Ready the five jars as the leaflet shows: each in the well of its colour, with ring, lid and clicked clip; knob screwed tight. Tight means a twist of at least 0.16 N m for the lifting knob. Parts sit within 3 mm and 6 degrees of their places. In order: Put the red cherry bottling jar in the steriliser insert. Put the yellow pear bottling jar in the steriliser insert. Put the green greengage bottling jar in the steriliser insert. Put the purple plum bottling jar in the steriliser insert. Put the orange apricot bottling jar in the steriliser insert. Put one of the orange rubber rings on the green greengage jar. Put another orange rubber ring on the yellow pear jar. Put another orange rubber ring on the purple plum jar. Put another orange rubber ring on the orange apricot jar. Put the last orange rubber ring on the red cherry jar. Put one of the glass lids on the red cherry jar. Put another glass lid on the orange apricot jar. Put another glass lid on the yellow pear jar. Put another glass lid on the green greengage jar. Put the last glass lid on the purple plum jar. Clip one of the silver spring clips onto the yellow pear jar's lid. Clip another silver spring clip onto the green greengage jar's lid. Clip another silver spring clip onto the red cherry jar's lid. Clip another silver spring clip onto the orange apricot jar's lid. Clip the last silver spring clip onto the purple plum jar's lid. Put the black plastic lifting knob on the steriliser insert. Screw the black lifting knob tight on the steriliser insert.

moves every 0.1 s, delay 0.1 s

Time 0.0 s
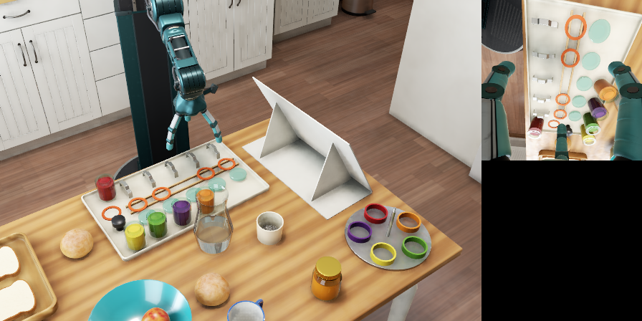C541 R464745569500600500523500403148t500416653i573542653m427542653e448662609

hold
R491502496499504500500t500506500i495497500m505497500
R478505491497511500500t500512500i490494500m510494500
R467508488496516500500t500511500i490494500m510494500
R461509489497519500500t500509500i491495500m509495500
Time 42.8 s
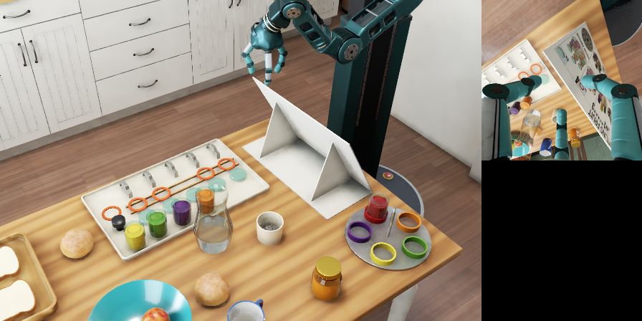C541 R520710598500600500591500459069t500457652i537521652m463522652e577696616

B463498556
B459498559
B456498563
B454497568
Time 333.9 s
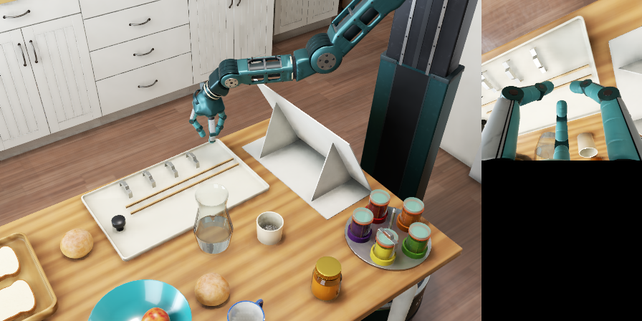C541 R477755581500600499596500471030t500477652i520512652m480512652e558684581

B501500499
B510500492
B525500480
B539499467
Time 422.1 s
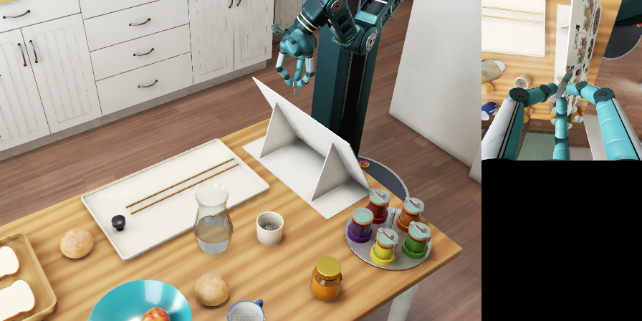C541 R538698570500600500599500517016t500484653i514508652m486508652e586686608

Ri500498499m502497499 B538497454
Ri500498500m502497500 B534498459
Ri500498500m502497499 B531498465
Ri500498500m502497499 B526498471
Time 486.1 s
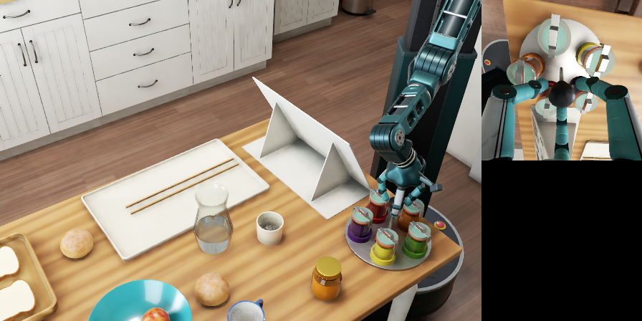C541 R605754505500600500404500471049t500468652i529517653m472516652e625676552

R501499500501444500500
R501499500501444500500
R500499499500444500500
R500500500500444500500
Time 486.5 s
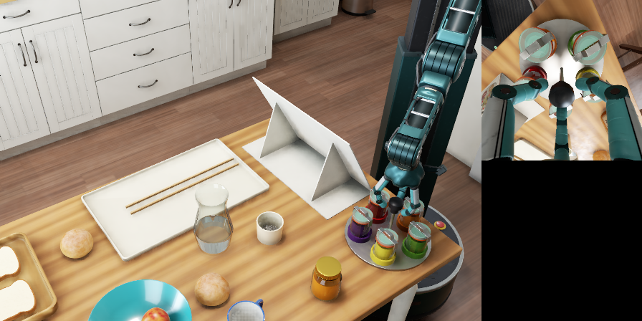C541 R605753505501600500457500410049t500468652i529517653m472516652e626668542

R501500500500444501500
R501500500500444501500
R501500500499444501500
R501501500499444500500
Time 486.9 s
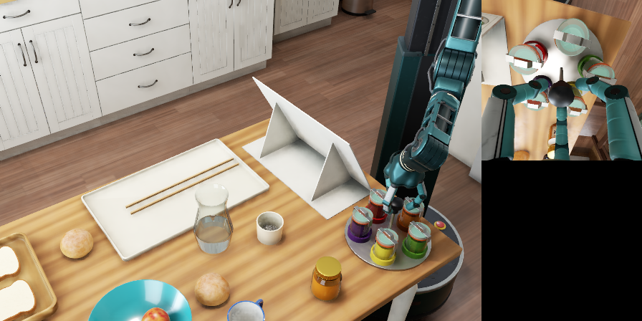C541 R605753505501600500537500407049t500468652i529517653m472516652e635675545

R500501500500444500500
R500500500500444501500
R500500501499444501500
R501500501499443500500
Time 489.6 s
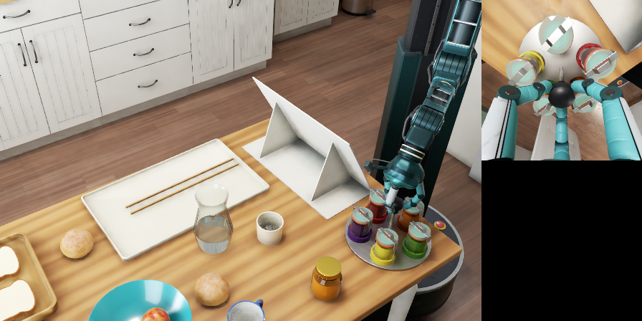C541 R605754505501600500564499577033t500475651i522513651m479512651e647693577

R500499500500532500500
R500499500500545500500
R500499500500553500500t500526487i467481478m532482479
R500499500500556500500t500526486i467481477m533481478
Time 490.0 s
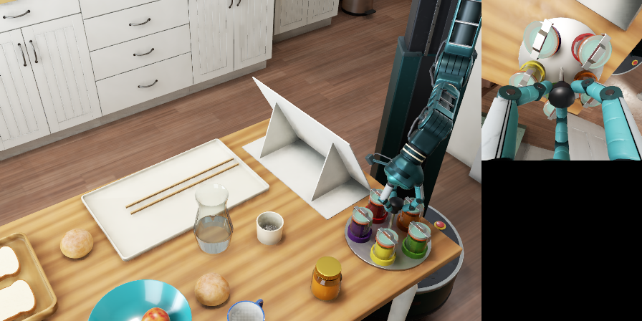C541 R605754505501600500590499544033t500475651i522512651m479512651e647692573

R501499500501557500500
R501499500501557500500
R501499500501556500500
R501499500500556500500
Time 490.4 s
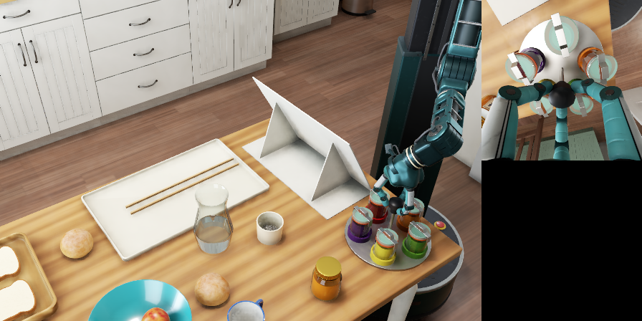C541 R605754505500600500593500463033t500476651i522512651m479512651e644686560

R501499500500556500500
R501499499501556499500
R500499499501556499500
R500499499500556500500
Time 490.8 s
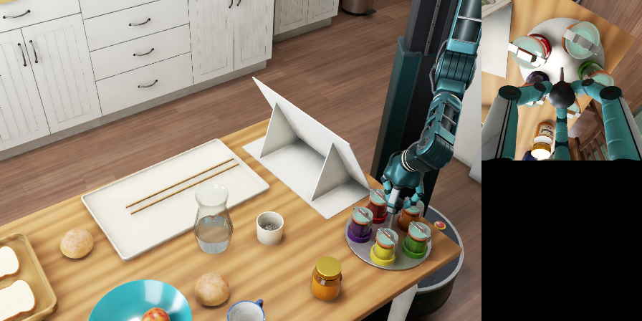C541 R605754505500600500536500407033t500476651i522512651m479512651e636676547

R500499499500556500500
R500499499500556500500
R500499499500556499500
R500499499500556499500
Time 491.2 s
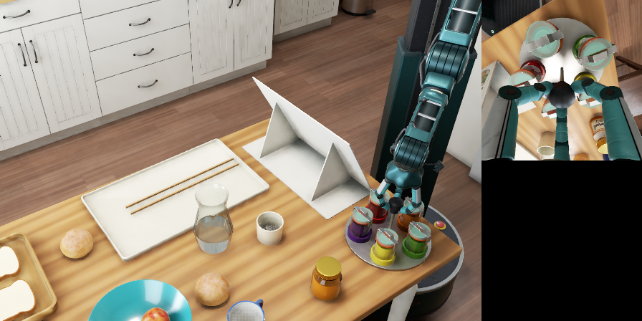C541 R605754505500600500466500406033t500476651i522512651m479512651e627667541

R500499499500556500500
R500499499499556500500
R500499499499556500500
R500499499500556500500t500525487i466482477m534482478
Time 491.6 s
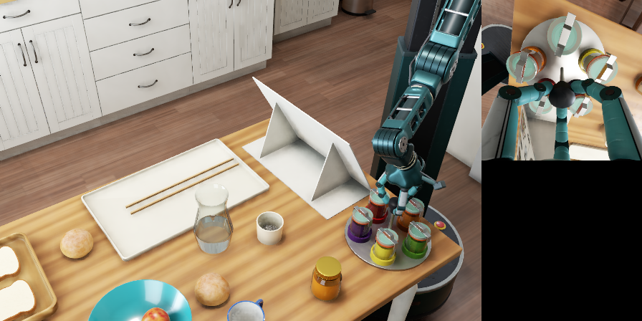C541 R605754505500600501408500461033t500476651i522512651m479512651e625674550

R500499500500556500500i466482477m534482477
R500499500499556500500i466482477m534482477
R500499500499556500500i466482477m534482477
R500499500500556500500i466482477m534482477
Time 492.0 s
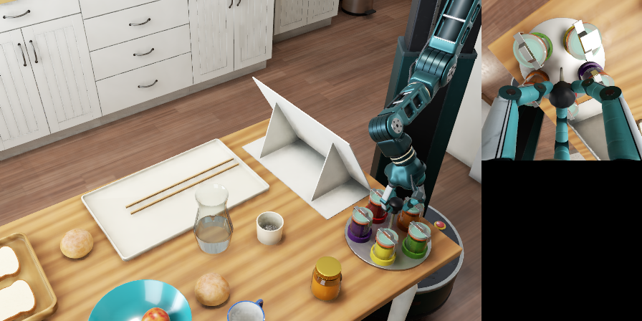C541 R605754505500600501414500551033t500476651i522512651m478512651e631685564

R500499500500556500500i466482477m534482477
R500499501500556501500i466482477m534482477
R500499501500554501500i466482477m534482477
R500499501499546500500i465482477m534482477
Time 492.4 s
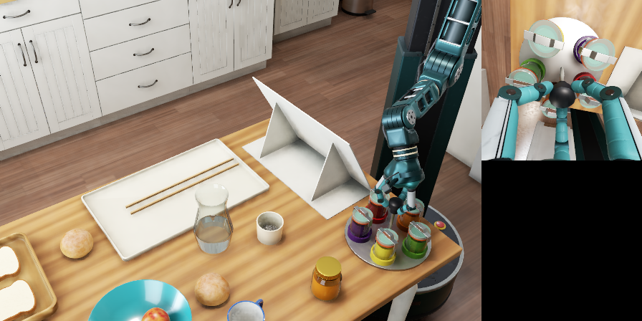C541 R605754505500600501479499598033t500476651i522513651m478512651e641691574

R500499500499535500500i465482476m534483477
R500499500500519501500i465482477m534483477
Ri465482477m534483477
R500499500500501500500i465483477m535483477
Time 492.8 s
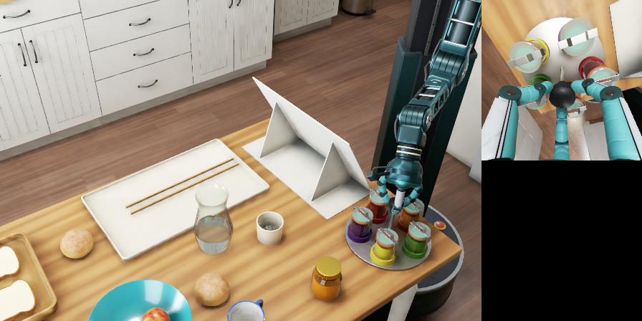C541 R605754505500600500530500595033t500476651i522513651m478512651e646692577

Ri465483476m535483477
Ri465483477m535483477
Ri465483477m535483477
Ri465483477m535483477
R500498501i465483477m535483477
Ri465483477m535483477
Ri465483477m535483477
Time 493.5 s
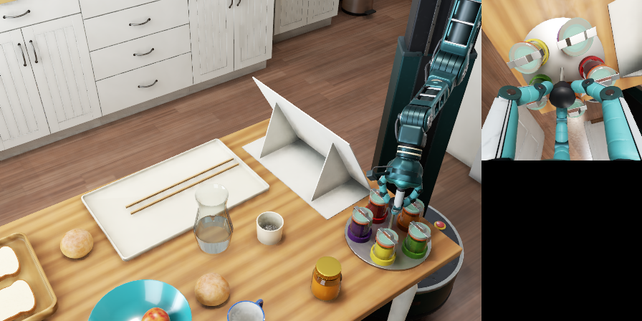C541 R605754505500600500531500595033t500476651i522513651m478512651e646693577

Ri465483477m535483477
Ri465483477m535484477
Rt500522489i468484480m532485480
Rt500510496i484493493m516493493
Rt500499500i500500501m500500501
Ri501500500m499500500
Rt500499500i501501500m499501500
Rt500499499i501501499m499501499
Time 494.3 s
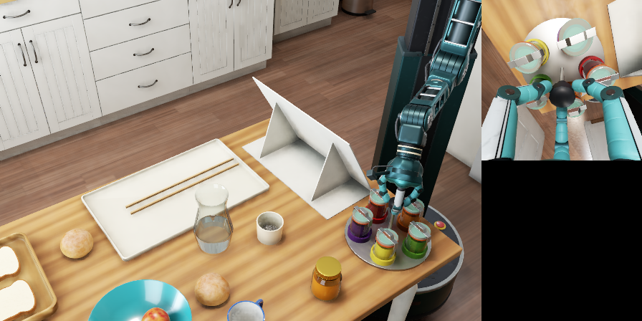C541 R605754505500600500531500595037t500474651i524514653m477514652e646692577

Rt500497499i502501499m498501499
hold
Rt500499500
R500500500500490500500t500498501i502501500m498501500
R500501500500476500500t500497502i502501501m498501501
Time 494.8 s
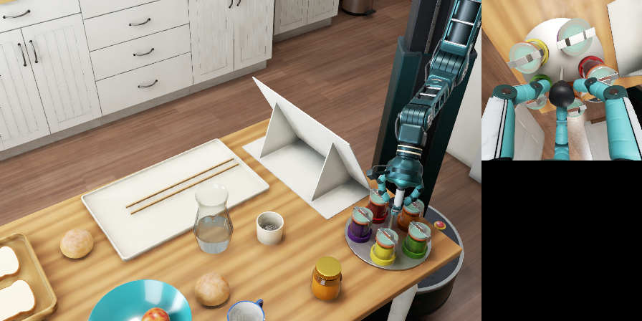C541 R605754505500600500529500596042t500471650i526515651m474515651e646693577

R500501500500462500500i502501501m498501501
R500500500500453500500t500498501
R499500499500448500500
R499500499500447499500t500499500
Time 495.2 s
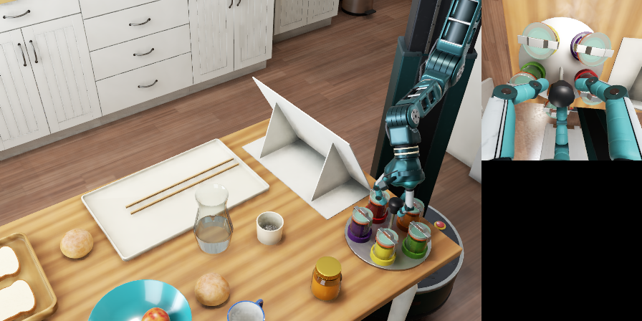C541 R605754505500600500481499598047t500468652i527516652m473516652e642691575

R499499499500447499500
R500499499500447499500
R500500500500447500500
R500500500500447500500
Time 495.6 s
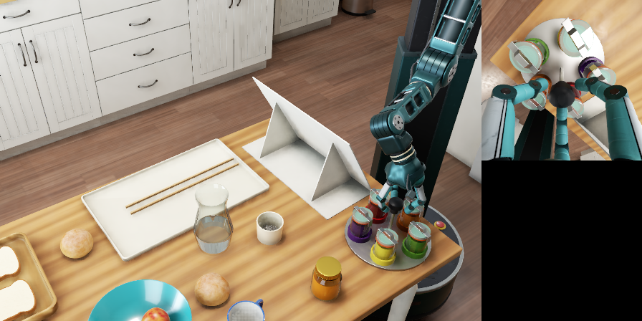C541 R605754505500600500412500548048t500467652i528516652m472516652e632685565

R500499500500447499500
R500499499500447499500
R500500499500447500500
R500500500500447500500
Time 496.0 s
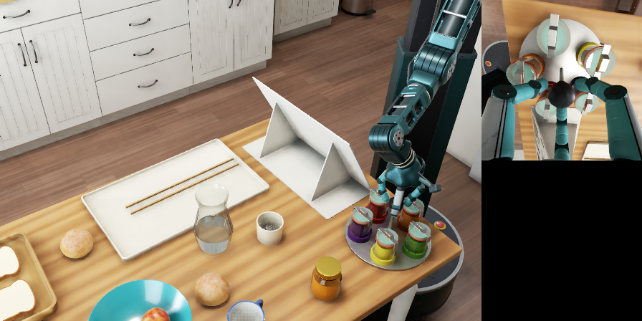C541 R605754505500600499404500472048t500467652i528516652m472516652e625676552

R500499500500447500500
R501499500500447500500
R501499499500447501500
R501500499500448501500
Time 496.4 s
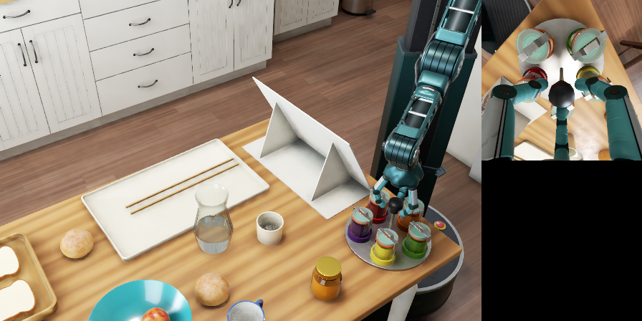C541 R605754505501600499451500413048t500467652i528516652m472516652e625668542

R501500500501453501500
R500500500501460500500
R500500500500474500500
hold
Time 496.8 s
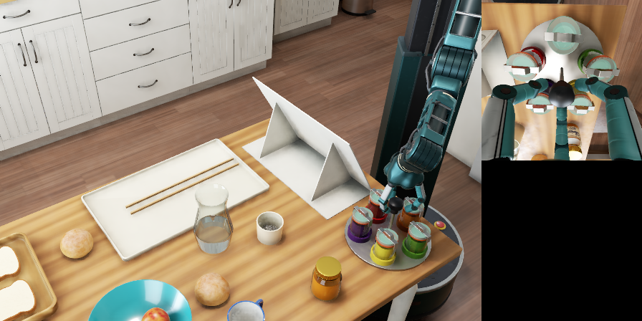C541 R605754505501600500508500400048t500467652i528516652m472516652e632672542

hold
R500500500
hold
Rt500504500i497498500m502499500
Rt500509500i492495500m507496500
